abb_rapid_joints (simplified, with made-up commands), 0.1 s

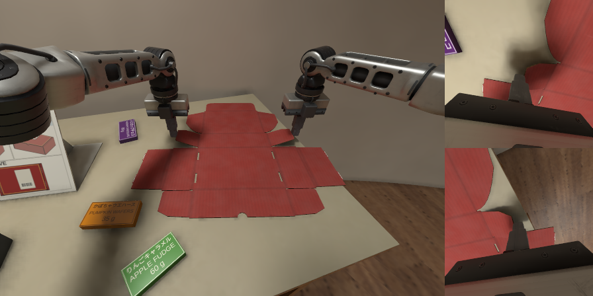R joints 93 47 -95 73 -88 88 -145, 533 -322 41, 0 -2 -100, -15 -99 2, 0. L joints 99 0 -118 39 -63 81 -154, 591 62 42, 0 2 -100, -14 -99 -2, 0. Torso joints 279. Base. Head -10 42. Camera 122 -14 379, 73 -13 -67, -17 -99 0
T_ROB_R: MoveAbsJ [93.0,47.1,-95.5,73.3,-88.0,88.0,-145.2], v10, fine, tool0;
T_ROB_R: g_MoveTo 0.0;
T_ROB_L: MoveAbsJ [99.1,-0.1,-118.2,39.0,-63.0,80.6,-153.5], v10, fine, tool0;
T_ROB_L: g_MoveTo 0.0;
Set_torso [278.6];
Set_base [0.0,0.0,0.0];
Set_head [-9.7,41.9];

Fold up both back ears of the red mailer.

T_ROB_R: MoveAbsJ [94.1,45.9,-94.7,73.1,-86.8,89.2,-144.6], v150, fine, tool0;
T_ROB_R: g_MoveTo 0.3;
T_ROB_L: MoveAbsJ [99.9,-1.5,-117.1,37.7,-62.1,82.0,-153.5], v150, fine, tool0;
T_ROB_L: g_MoveTo 0.2;
Set_base [0.1,0.1,0.0];
